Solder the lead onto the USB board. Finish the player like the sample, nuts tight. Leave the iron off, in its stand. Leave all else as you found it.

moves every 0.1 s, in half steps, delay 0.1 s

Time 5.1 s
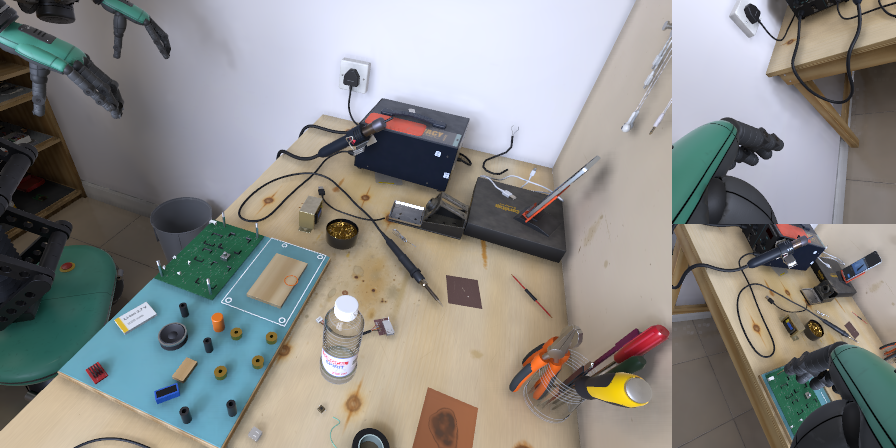C540 R398579404499600501597500526096t515488623i521606624m504606625r487607622l472604602e325532326 L380591511500600500403500474096t515512623i521394624m504394625r487393622l472396602e303576563

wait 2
R507500494502502499500
R517498485504506499500e501522496
R527500478504512499500e509542493
R536504471506514498500e513556496
R543510469506516500500e518568497
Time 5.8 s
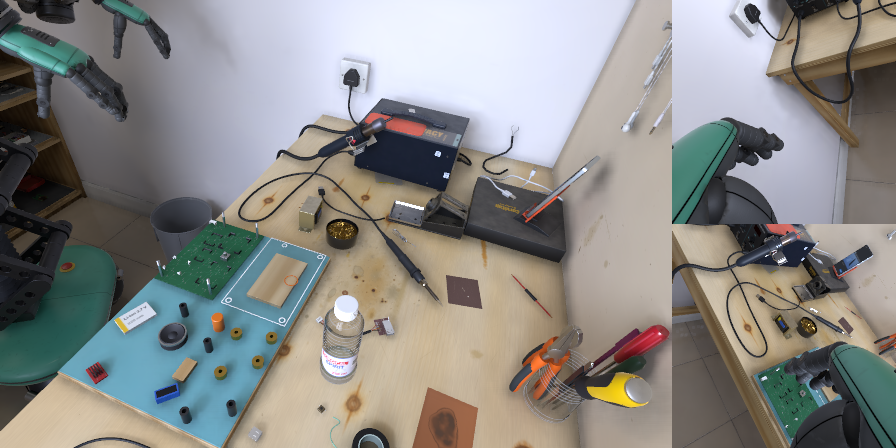C540 R403580400500600504598499519096t515488623i521606624m504606625r487607622l472604602e326539325 L380591511500600500403500474096t515512623i521394624m504394625r487393622l472396602e303576563

R549514474506518500500e528582503
R551524484507518502500e539588514
R554530500505516505500e554590529
R555534518502512508500e566584542
R555534541498506507500e576574556
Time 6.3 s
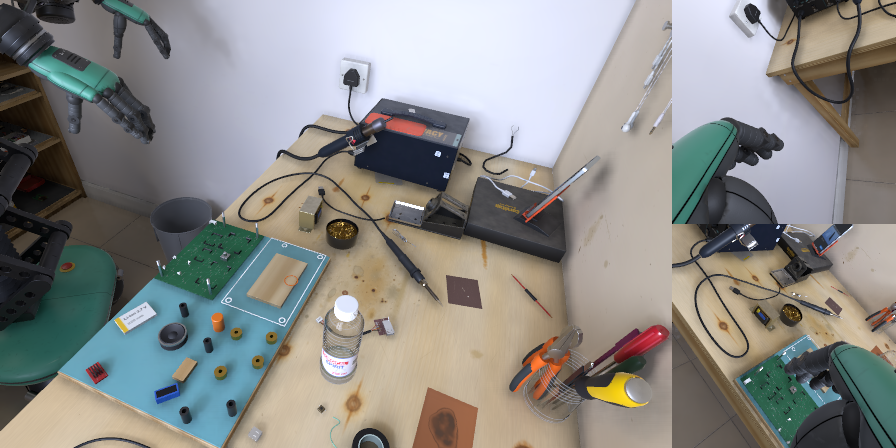C540 R416586398497600509600502505096t515488623i521606624m504606625r487607622l472604602e337560330 L380591511500600500403500474096t515512623i521394624m504394625r487393622l472396602e303576563

R550530561491502507500e584560570
R545522579487500506500e587546582
R538508591482498503500e587528590
R531496597479496500500e582510593
R523484597476494496500e574496594
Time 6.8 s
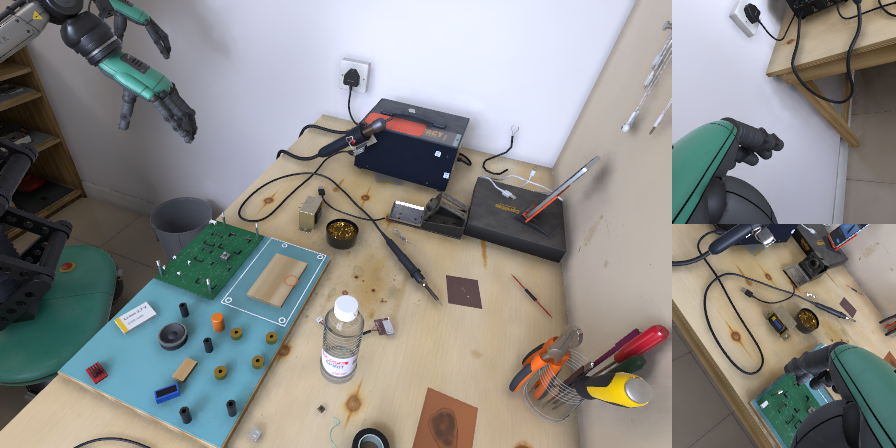C540 R426590418493600497600507505096t515488623i521606624m504606625r487607622l472604602e359570352 L381591511500600500403500474096t515512623i521394624m504394625r487393622l472396602e303577563

R517476591476494494500e562484589
R510472580477494492500e550478582
R504470567478496489500e538476568
R502472553483498490500e528478557
R500478537488498493500e519482540
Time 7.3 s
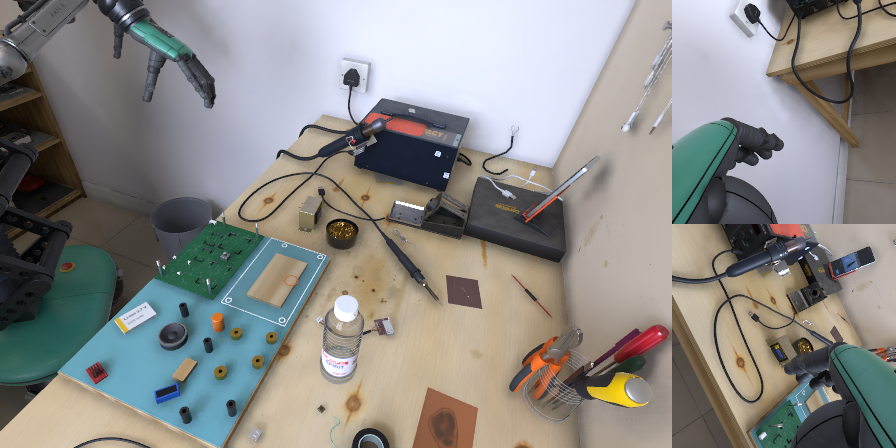C540 R429583436500597478600502509096t515488623i521606624m504606625r487607622l472604602e371565371 L380591511500600500403500474096t515512623i521394624m504394625r487393622l472396602e303577563

R500486521493498496500
hold
hold
hold
R500500500
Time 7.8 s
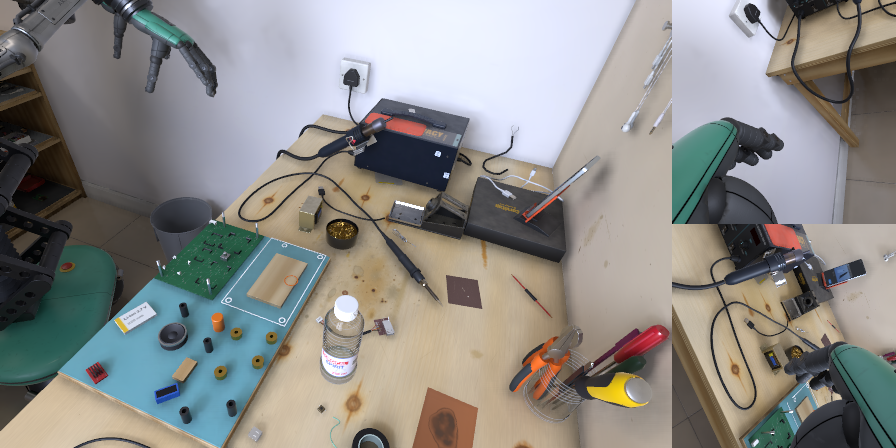C540 R429582439502597474600500509096t515488623i521606624m504606625r487607622l472604602e372563374 L381591511500600500403500474096t515512623i521394624m504394625r487393622l472396602e303577563

hold
Lt517491502i501493497m500497500
Lt548461497i502480490m500484497r499493498l499498499
Lt559431479i504471482m500471491r498479491l496494496
Lt536413459i505470476m500463482r496474486l492488490
Lt497422456m500471481r496473481l491486488
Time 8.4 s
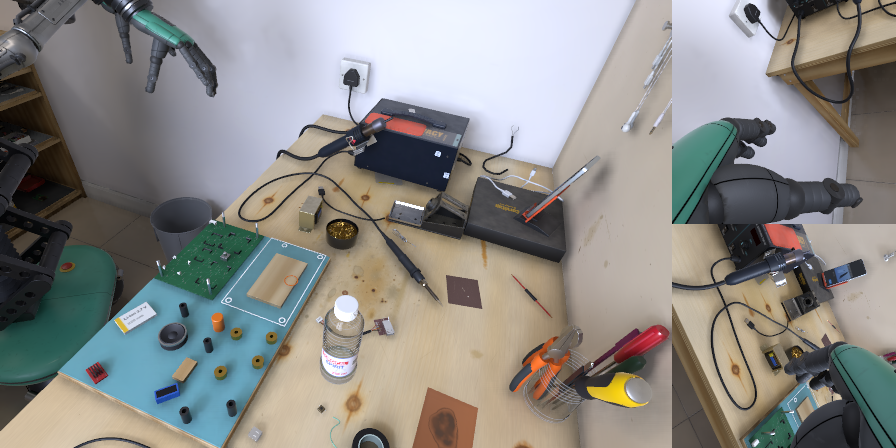C540 R429582439502597474600500509096t515488623i521606624m504606625r487607622l472604602e372563374 L381591511500600500403500474076t573462613i524371611m504370620r486378616l469392600e303577563

Lt481452471m500486489l492487487
Lt484480488i501497496m501494494r499494495l496495494
Lt491496500i501502502m500506505r500502502l498498497
Lt493505509i502508508m500548522r501524515l500508506
Lt488513515i502516512m501597504r504577513l506544515
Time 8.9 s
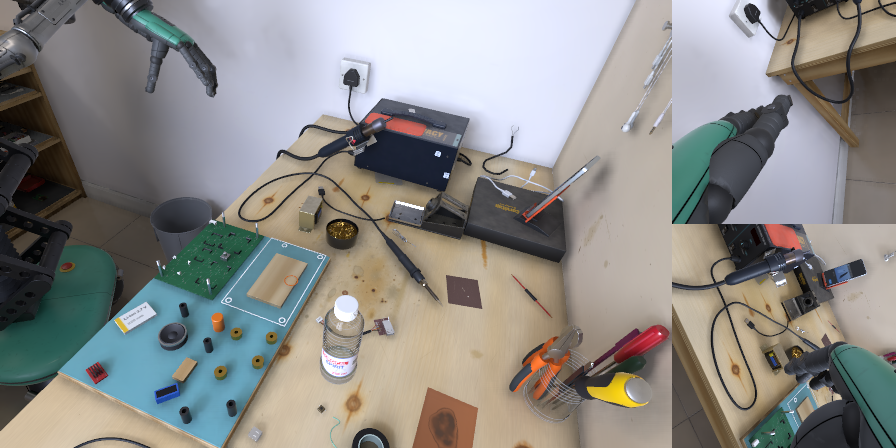C540 R429582439502597474600500509096t515488623i521606624m504606625r487607622l472604602e372563374 L381591511500600500403500474026t559400578i527363604m504354609r483361604l461382591e303577563

Lt481518515i502523514m501598456r507598474l514576493
Lt479516509m501558442r506571442l515569459
Lr503526447l516532452
Li500500499m500501489l505504470
Lt499502501i500500499m500500494l500498491
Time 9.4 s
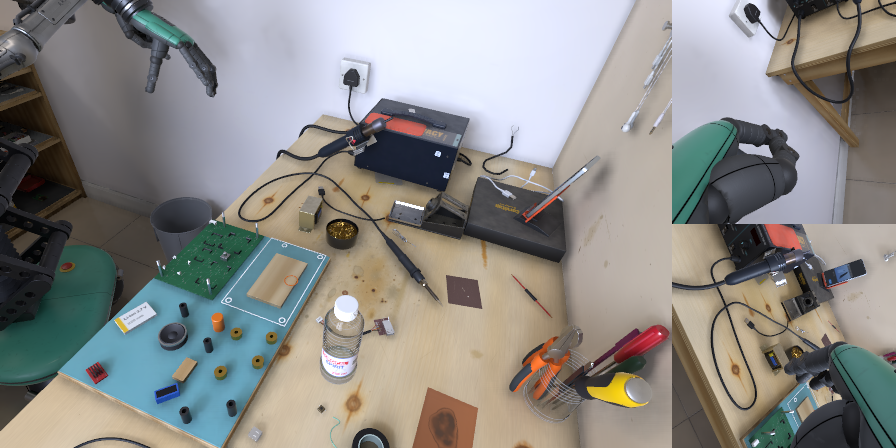C540 R429582439502597474600500509096t515488623i521606624m504606625r487607622l472604602e372563374 L381591511500600500403500474000t533420595i529391623m506461569r490463561l478463559e303577563

L501500504i500498498m500499495r500500498l499499497
L511504524504506493500t500501500r500499498l500500498
L524508549507514488500i501496498
L535512575511520480500
L544516592512522476500
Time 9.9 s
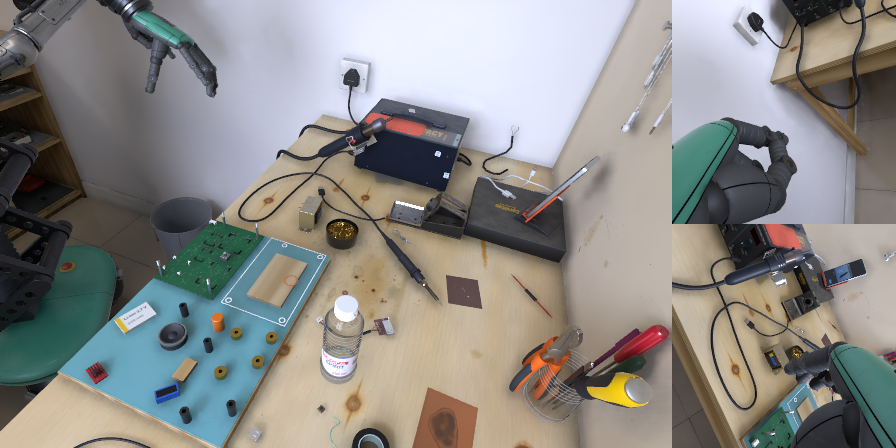C540 R429582439502597475600500509096t515488623i521606624m504606625r487607622l472604602e372563374 L385593520507600504402508482000t533422595i529394624m506460564r490462558l478463555e296575566

L546518599513524473500i500496498
L548518599513524473500
L548518599513526473500
L548518597513524473500
L541514586512520476500
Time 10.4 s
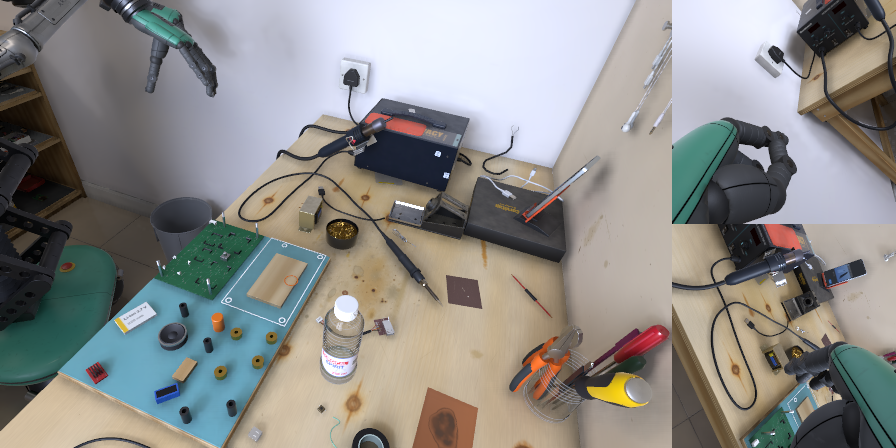C540 R429582439502597475600500509096t515488623i521606624m504606625r487607622l472604602e372563374 L398597545530595512405529505000t533422595i528394624m506460564r490462558l478463555e281570571

L531512568509516481500
L517506539505510488500
hold
hold
hold
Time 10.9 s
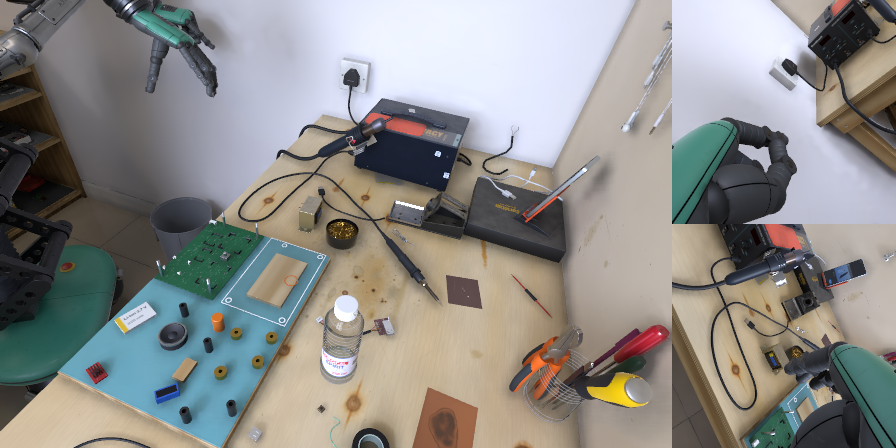C540 R429582439502597475600500509096t515488623i521606624m504606625r487607622l472604602e372563374 L402599554539591513408537514000t533422595i528394624m506460564r490462558l478463555e279569571

L500498500
hold
B503499498
B507498496
B512496493
B517494490
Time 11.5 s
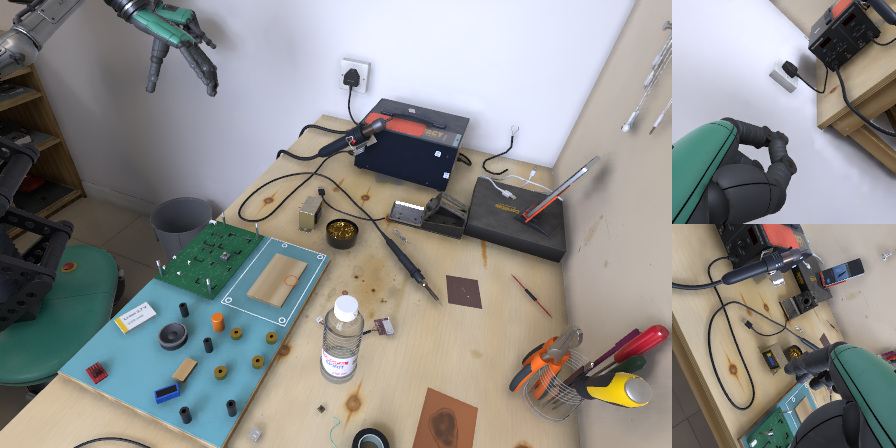C540 R431581437502597474600500509096t515488623i521606624m504606625r487607622l472604602e374563373 L405599553539591512408537515000t533422595i528394624m506460564r490462558l478463555e283569571

B523492486
B527491484
B531490482
B534489480
B537487478
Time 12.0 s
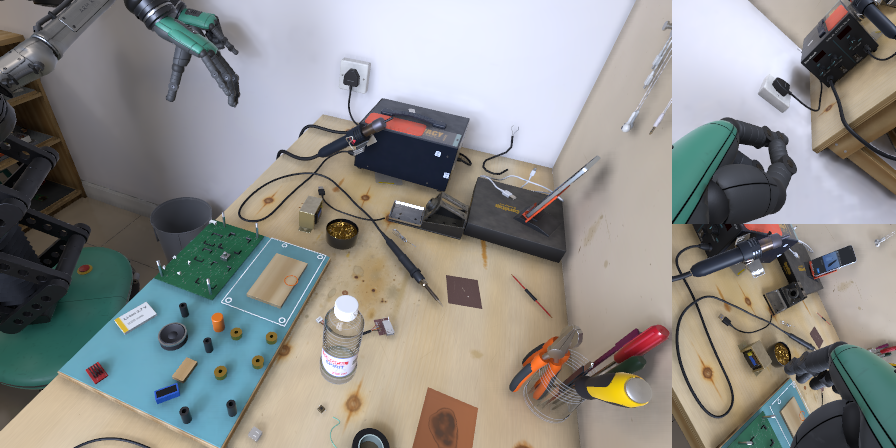C540 R445582427501597474600500503096t515488623i521606624m504606625r487607622l472604602e384563367 L427599544540591510409537520000t533422595i528394624m506460564r490462558l478463555e305569570

B539486476
B541486475
B542486475
B542485475
B541485475
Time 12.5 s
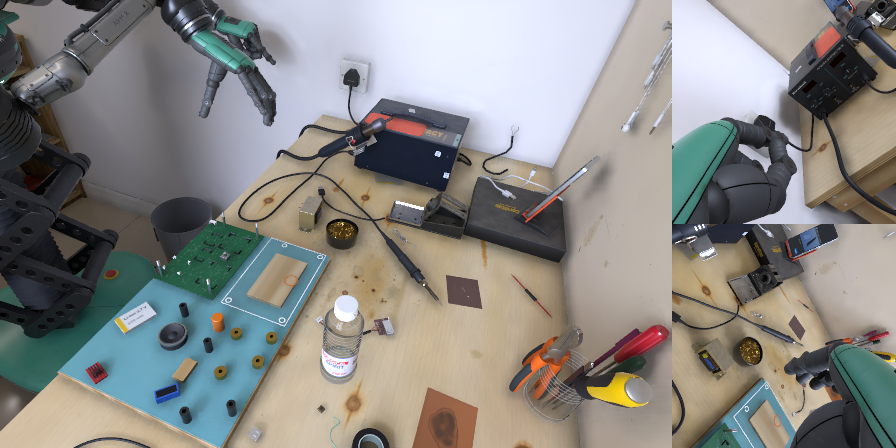C540 R465582410498597474600500494096t515488623i521606624m504606625r487607622l472604602e399563355 L457599529540591507411537528000t533422595i528394624m506460564r490462558l478463555e337569564

B540486475
B539487477
B537488478
B534489480
B530490482
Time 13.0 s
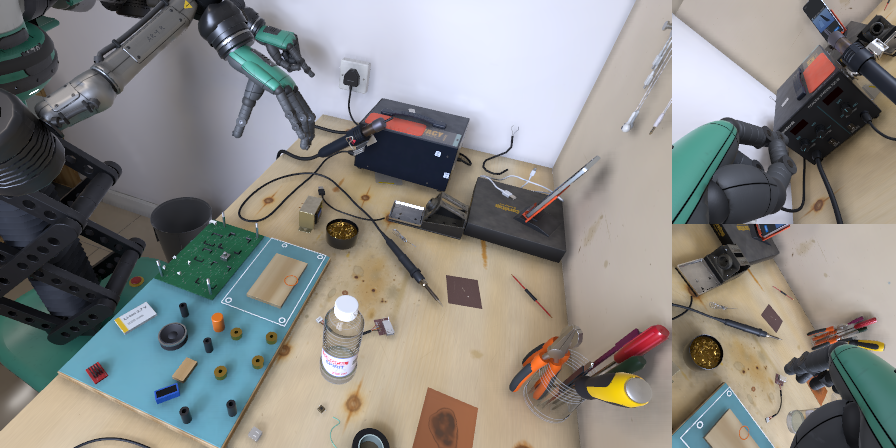C540 R482582393496597475599500486096t515488623i521606624m504606625r487607622l472604602e412563344 L484599512541591503414537535000t533422595i528394624m506460564r490462558l478463555e367569557

B526491485
B521492487
B517494490
B512496493
B507498496
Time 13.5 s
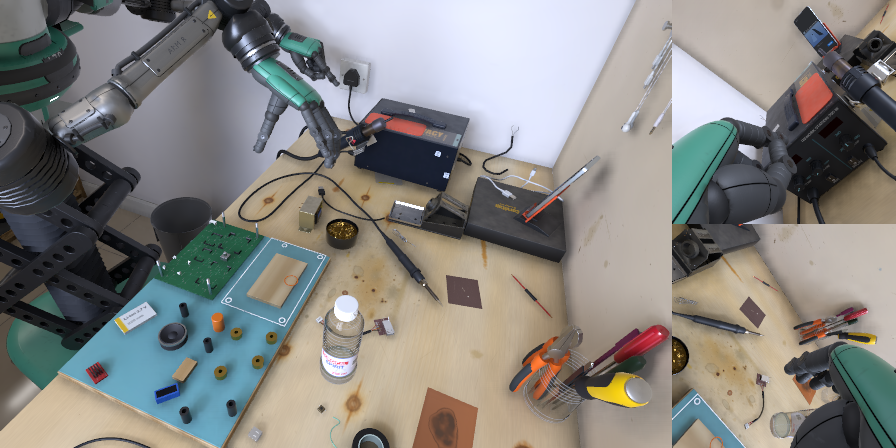C540 R491582383495597475598500482096t515488623i521606624m504606625r487607622l472604602e418563337 L497599502541591502416537539000t533422595i528394624m506460564r490462558l478463555e383569552

hold
hold
hold
hold
hold
